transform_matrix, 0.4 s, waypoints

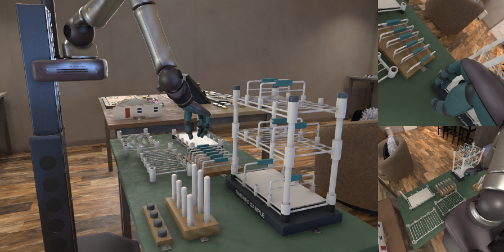R 429 -328 208, 0 0 -100, 95 32 0, 27, tips 15 26 124, 24 68 126, 6 68 125, -10 40 66, -22 39 59. Base. Camera 83 -1282 481, 31 92 -23, 95 -32 -1
matrix: -0.317 0.948 0.004 0.429 0.948 0.317 0.005 -0.328 0.003 0.005 -1.000 0.208; gripper: 0.027; thumb: 0.015 0.026 0.124; index: 0.024 0.068 0.126; middle: 0.006 0.068 0.125; ring: -0.010 0.040 0.066; little: -0.022 0.039 0.059
base: 0.000 0.000 0.000

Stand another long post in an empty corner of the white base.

matrix: -0.198 0.980 -0.001 0.367 0.980 0.198 0.002 -0.485 0.002 0.000 -1.000 0.195
